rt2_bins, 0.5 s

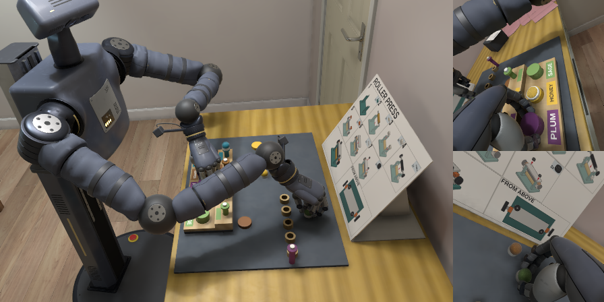R 705 -113 31, 0 0 -100, 100 -8 0, 17, tips 15 29 124, 24 61 126, 6 62 125, -10 41 58, -21 41 53. L 391 -46 51, -1 -1 -100, -58 81 0, 32, tips 14 -23 124, 24 -70 125, 5 -71 125, -10 -42 56, -22 -42 51. Base. Camera 679 -892 848, -19 77 -61, 98 17 -9

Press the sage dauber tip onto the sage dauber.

0 97 121 155 128 127 151 249 128 128 128 128 128 128 128 128 128 127 129 126 128 129 127 128 127 134 128 128 128 138 129 133 128 128 123 128 129 124 128 128 128 131 128 130 130 128 128 128
